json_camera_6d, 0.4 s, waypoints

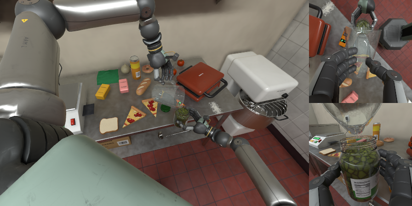R 163 76 754, -78 -46 41, 62 -61 49, 76, tips 0 -48 145, 23 45 147, 0 46 146, -23 46 146. L 49 -114 636, 30 70 65, -55 68 -49, 16, tips 0 19 144, 23 -15 146, 0 -15 146, -23 -14 146. Camera 1523, 0 -62 -78
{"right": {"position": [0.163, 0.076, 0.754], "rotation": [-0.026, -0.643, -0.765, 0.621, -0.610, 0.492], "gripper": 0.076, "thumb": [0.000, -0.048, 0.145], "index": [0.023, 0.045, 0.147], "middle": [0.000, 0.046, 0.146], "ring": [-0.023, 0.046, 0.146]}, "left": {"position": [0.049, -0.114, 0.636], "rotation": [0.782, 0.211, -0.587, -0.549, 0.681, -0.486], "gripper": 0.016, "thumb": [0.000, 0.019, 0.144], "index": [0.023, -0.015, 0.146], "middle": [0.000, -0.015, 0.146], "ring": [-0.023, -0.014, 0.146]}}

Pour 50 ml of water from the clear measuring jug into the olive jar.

{"right": {"position": [0.163, 0.074, 0.752], "rotation": [-0.024, -0.641, -0.767, 0.621, -0.611, 0.491], "gripper": 0.062, "thumb": [0.000, -0.012, 0.137], "index": [0.023, 0.025, 0.145], "middle": [0.000, 0.026, 0.144], "ring": [-0.023, 0.026, 0.144]}, "left": {"position": [0.044, -0.114, 0.639], "rotation": [0.773, 0.187, -0.606, -0.547, 0.681, -0.487], "gripper": 0.001, "thumb": [0.000, -0.008, 0.131], "index": [0.023, 0.003, 0.137], "middle": [0.000, 0.002, 0.139], "ring": [-0.023, 0.002, 0.138]}}
